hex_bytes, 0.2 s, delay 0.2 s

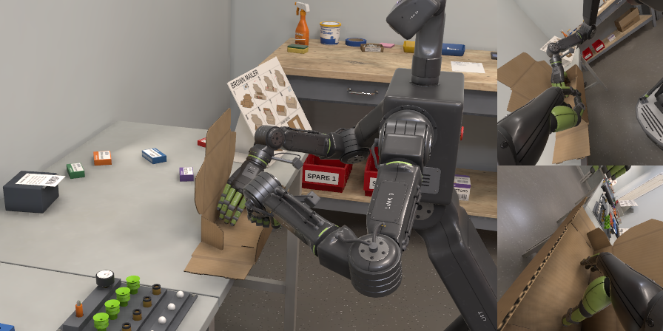R -15 835 1783, -31 95 9, -33 -2 -94, 96, tips 15 -12 123, 21 106 124, 4 106 125, -13 107 122, -28 104 102. L 59 752 1482, 0 98 20, -7 19 -98, 0, tips 33 -78 95, 29 -110 121, 5 -40 64, -10 -38 59, -22 -37 54. Base. Camera 1704, 0 36 93, 100 -1 0

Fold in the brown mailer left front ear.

8088018028008008000008008008008008008008008008008008008008008008008058037FE800800800FFF800800800800800800800800800800800800800800800800800800
